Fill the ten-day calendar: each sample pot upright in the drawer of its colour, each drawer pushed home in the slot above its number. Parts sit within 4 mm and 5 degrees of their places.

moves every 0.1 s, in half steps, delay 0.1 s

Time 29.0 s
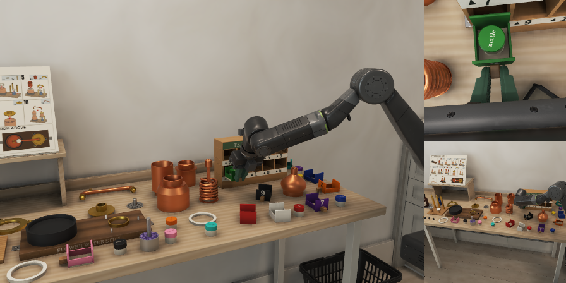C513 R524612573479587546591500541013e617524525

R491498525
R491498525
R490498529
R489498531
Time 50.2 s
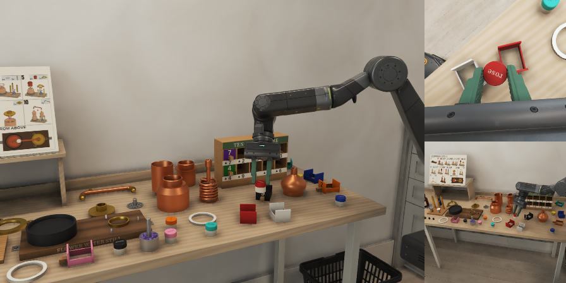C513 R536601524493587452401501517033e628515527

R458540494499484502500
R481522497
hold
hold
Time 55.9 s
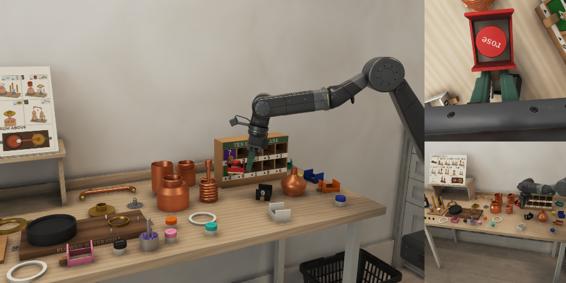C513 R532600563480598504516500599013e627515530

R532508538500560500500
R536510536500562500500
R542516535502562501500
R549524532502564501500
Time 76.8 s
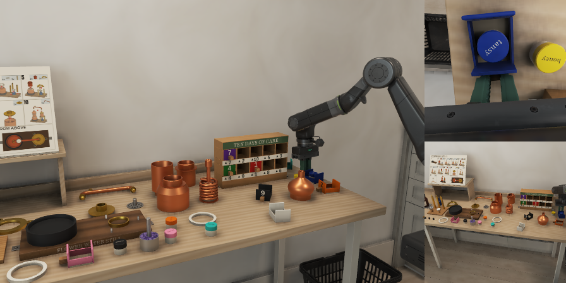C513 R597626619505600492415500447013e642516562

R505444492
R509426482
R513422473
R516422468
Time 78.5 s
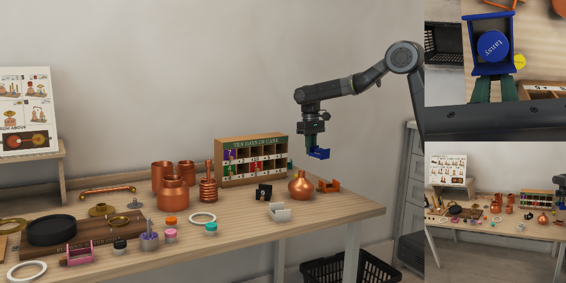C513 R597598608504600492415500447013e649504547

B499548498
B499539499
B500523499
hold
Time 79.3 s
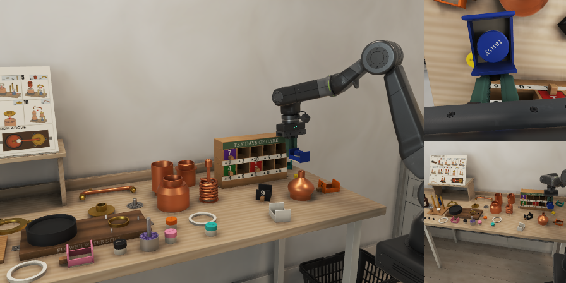C513 R577598599505600492415500448013e629504538

hold
hold
R503488495500522500500
R505478492500546500500
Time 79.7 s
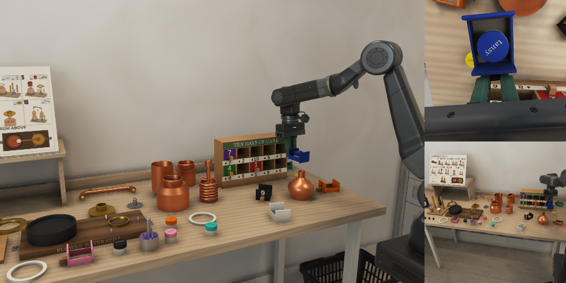C513 R577598599505600492415500448013e629504538

R508474488500558500500
R509478487500564500500
R507482486500566500500
R507484486500566500500
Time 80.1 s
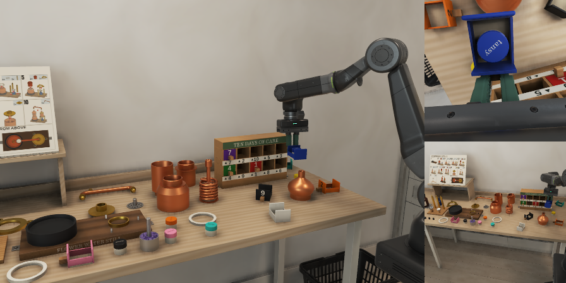C513 R577594597502600491401500485013e632502536

R508492484500568500500
R508500484500568500500
R507506486500566500500
R507510490500566500500
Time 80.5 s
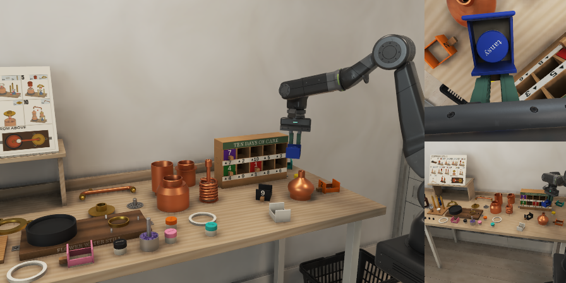C513 R579593593497600492408500540013e637499532

R504514493500566500500
R503514495500568500500
R503514495499568502500
R503514495499566502500
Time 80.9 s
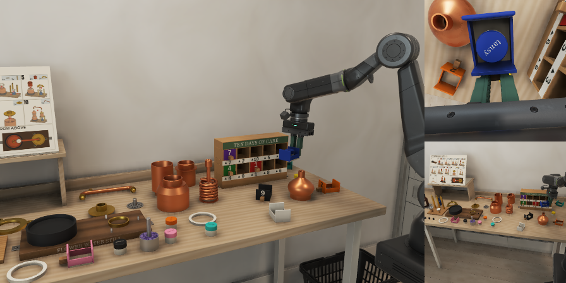C513 R579596592494600494433500575013e638499531

R503514495500566500500
R502516497500568500500
R502516497500568500500
R502514497500566500500
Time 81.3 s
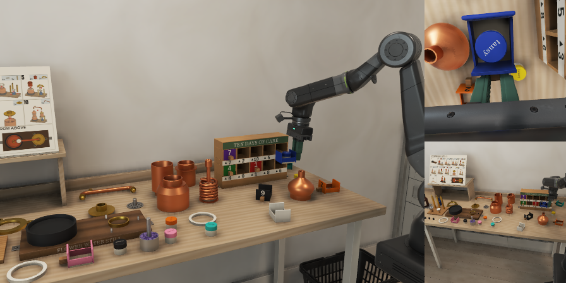C513 R580599591491600498477500597013e638498530

R502514497500566500500
R502516497500568500500
R504518498500568500500
R502518497502566501500
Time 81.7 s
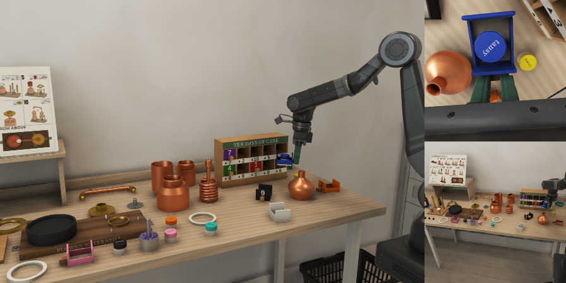C513 R580603591491600502526500596013e638498529

R502518497500566500500
R502518497500568500500
R503522499500568500500
R502524501500564500500
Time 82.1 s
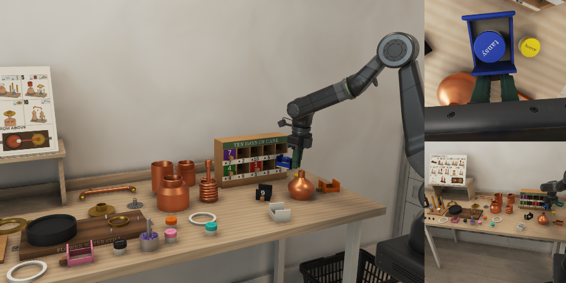C513 R580607590493600506569500572013e636499529

R496524509502548501500
R493522517502530501500
R496512514500514500500
R498502506
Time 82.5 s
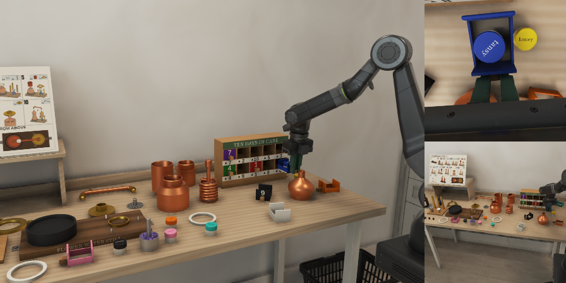C513 R579613592496600509590500543013e632501532

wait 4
R503498499
hold
R503498499500502500500
hold
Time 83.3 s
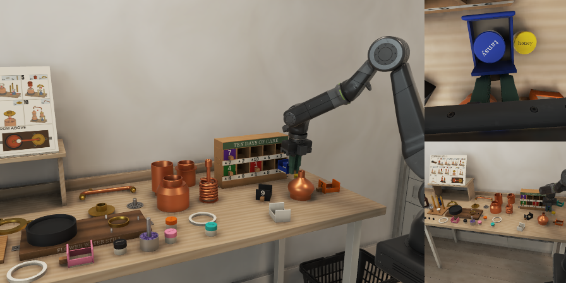C513 R579613593496600509591500541013e632501532

hold
R498498506
R495498516
R493500522
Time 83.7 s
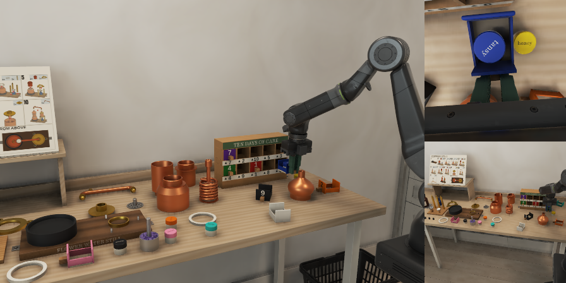C513 R579613594497600509591500541013e631501533

R493498522
R492498523
R491498525
R490498527502500501500
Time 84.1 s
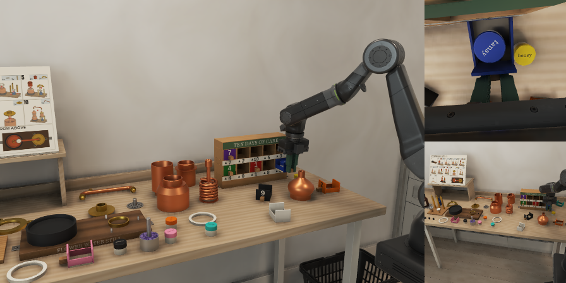C513 R577613598497600508591500541013e629503536

R490498527502500501510
R495500518502500501508
hold
R502498501
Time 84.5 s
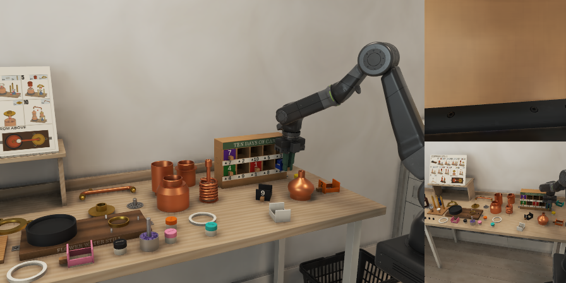C513 R574613603496600508591500541014e627505539

R501498498502502501500
R503496499513502506500
R503496499527500510500
R503494499532498514500
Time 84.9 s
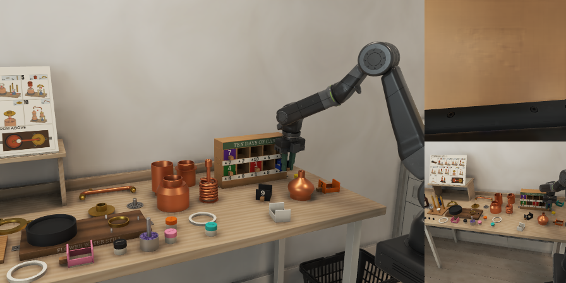C513 R575613604495599512592500540021e628504538

R501496498533500515500
R502496501533500515500
R500494500531498515500
R496496507519498510500
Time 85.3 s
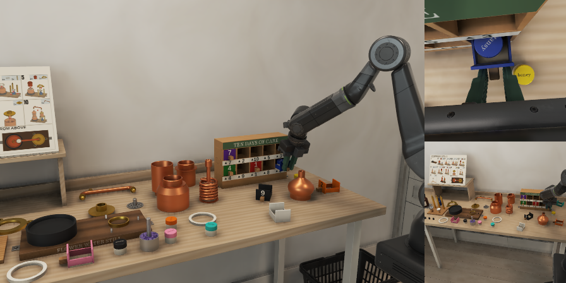C513 R575612604485592535591500540021e632500531

R492498516
R490500527
R488500533
R489500531
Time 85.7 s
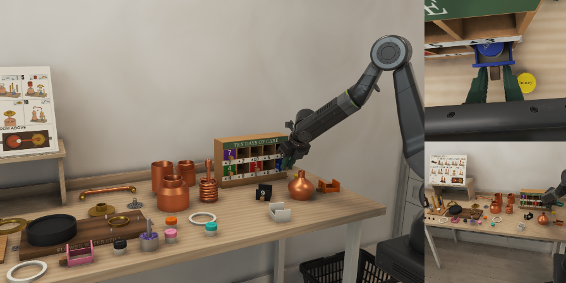C513 R573612607480588543591500541021e632501531

R490498527
R493498517
hold
hold
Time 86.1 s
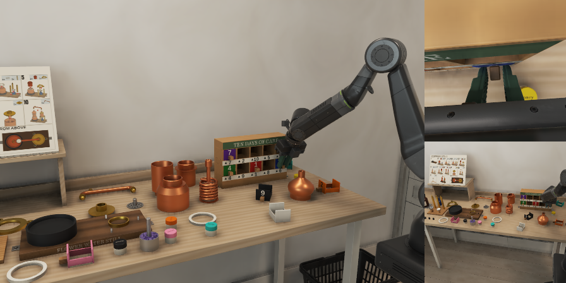C513 R571612611480588543591500541021e630502534

hold
R521486475500488500505
R540474454500472500508
R551462469500460500500
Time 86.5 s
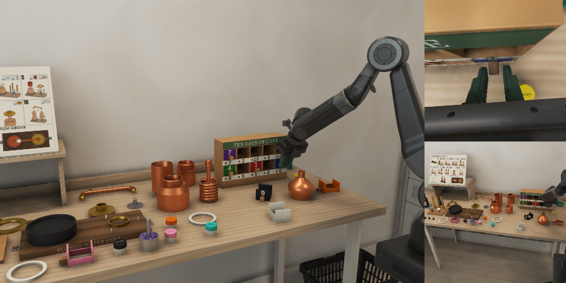C513 R573611608478588542588500547021e632501533

R550458500500452500512
R547460516500448500500
R544462517500446500503
R542462520500440500500
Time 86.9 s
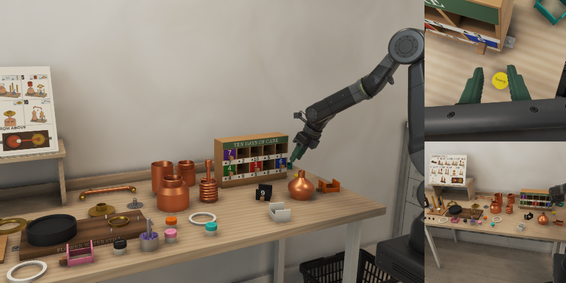C513 R585602609463588530563500578036e647495528

R542460523502434501500
R539458532502430501505
R533460545502424501500
R515468560501420503504
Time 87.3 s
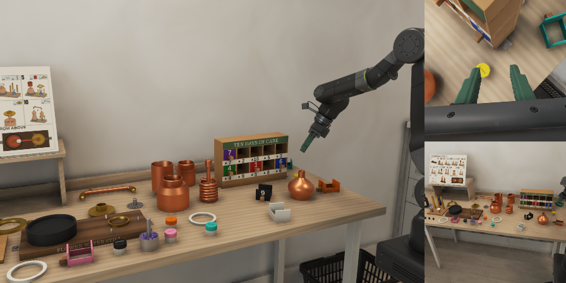C513 R592594614453587512524500597041e651495531

R496480572499418502500
R477490578500422500505
R465498582500430500500
R455500590501448503500
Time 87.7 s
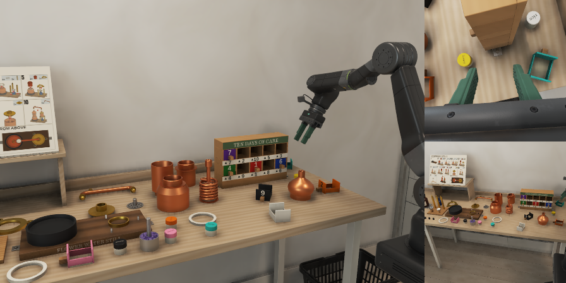C513 R590590630453587484467500594050e645504553

R449502600501472503500
R434518586
R414542554
R405562514500502500503
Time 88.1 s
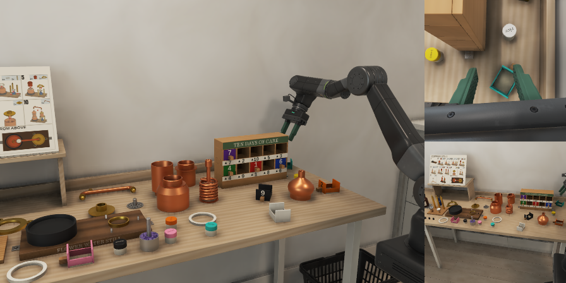C513 R578593649456586475450500587050e634523575

R405572481
R419568466
R437554468
R461534479
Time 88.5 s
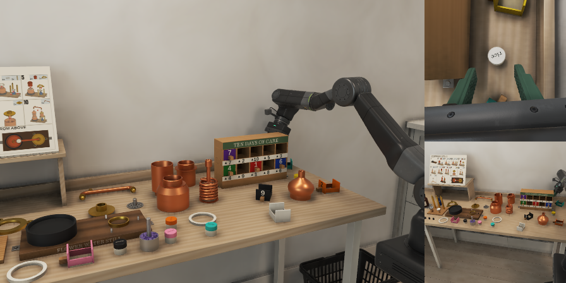C513 R559608646457586475450501587053e623533578

R483514489
R499502497
hold
hold
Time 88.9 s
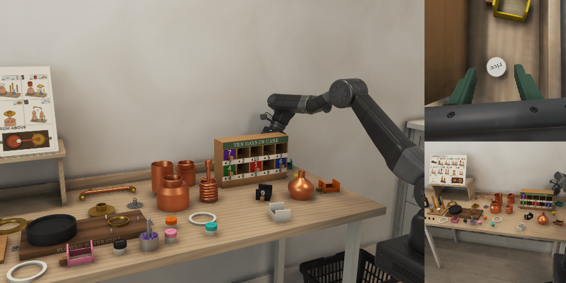C513 R555611644456586475451500587053e620534577

R492522495501500498497
R484544492
R487550491500498500500
R493536496
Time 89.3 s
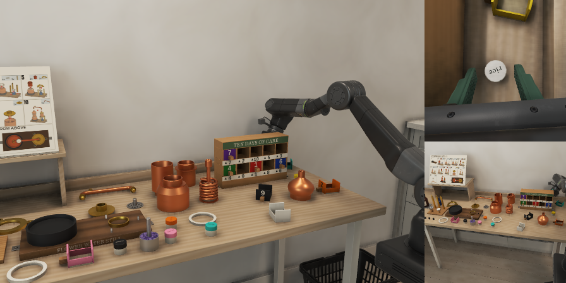C513 R553617643457587475450500587052e618536578

R499518497502500501500
hold
hold
R501498498500500500478
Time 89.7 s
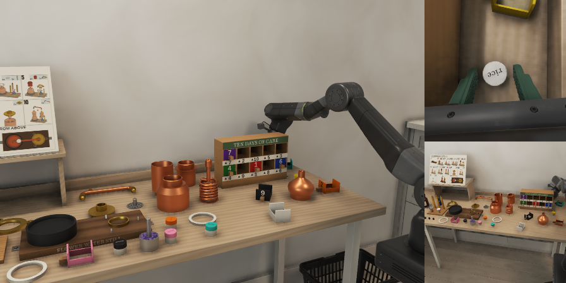C513 R553621643457587475450500587050e617538578

hold
hold
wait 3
R497468498
R492436495
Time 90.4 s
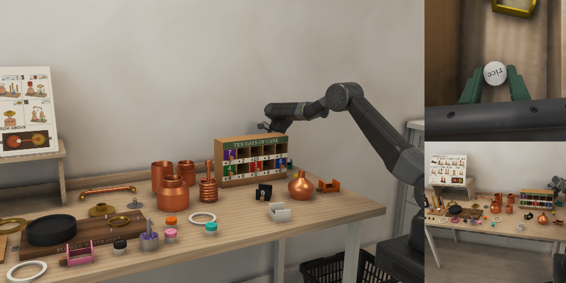C513 R553621643457587475450500587033e617538578

R482418491
R474420488
R467418485
R462414485
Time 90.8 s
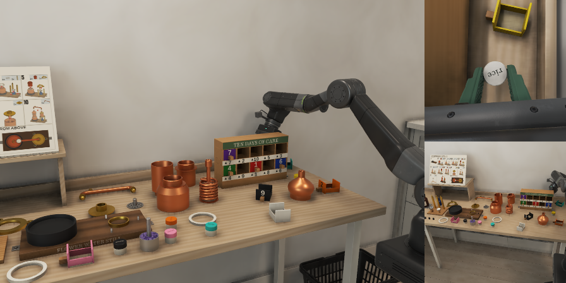C513 R549606641457587476450500587033e617534575

R460402484
R457394479
R454392468
R456396454
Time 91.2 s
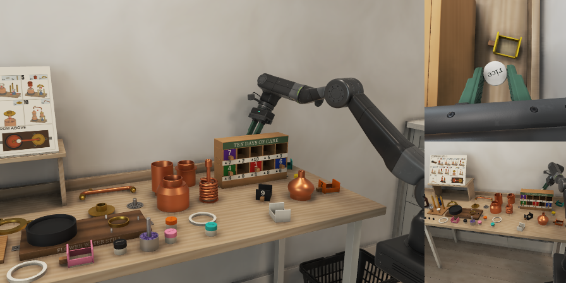C513 R539583637457587476450500587033e613534571

R461404436
R467416419
R474434401
R480450389
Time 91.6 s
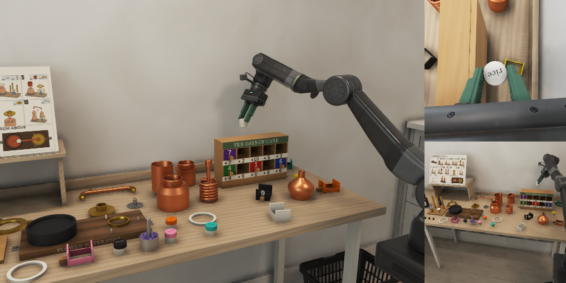C513 R531566625457587476450500587033e611529564

R490468381500496500500
R496480378500490500500
R499492377500480500500
R502500377500470500500
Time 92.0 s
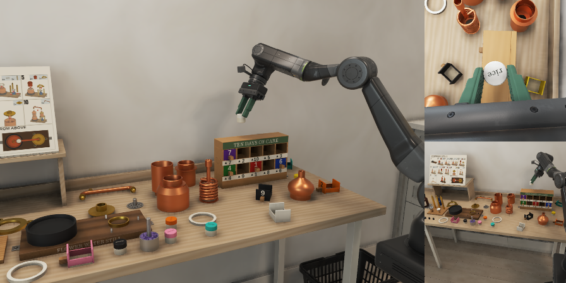C513 R528559600457587474448499585033e617514547

R508512378498462499500
R516522381498458499500
R521534384500454500500
R526544388500450500500
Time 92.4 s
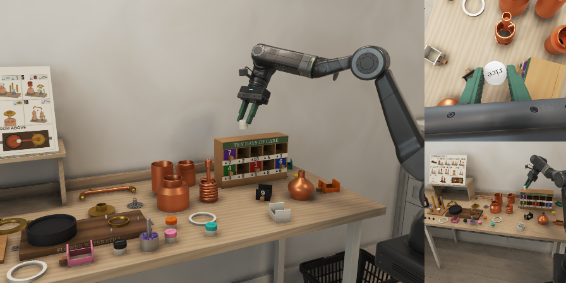C513 R529562572467587463425500566033e622506533

R531556394498448499500
R536564402498448499500
R541570412500448500500
R544578419500450500500
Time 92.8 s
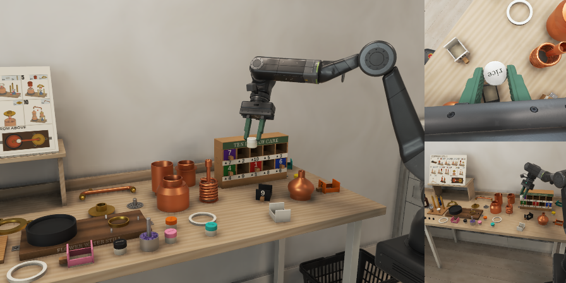C513 R535573552481587454407500537033e622504528

R545586424500452500500
R547588428500456500500
R549588436500460500500
R548586445500466500500
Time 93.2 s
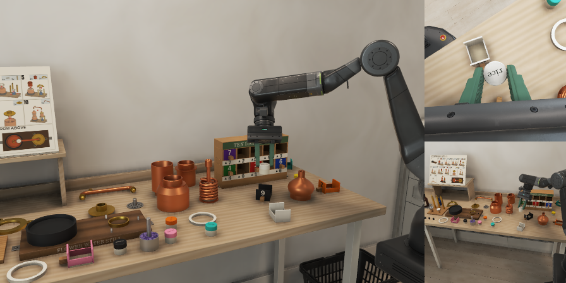C513 R544592535499587450400500503033e620504523

R539572459500476500500
R528552468500486500500
R515526484500492500500
hold
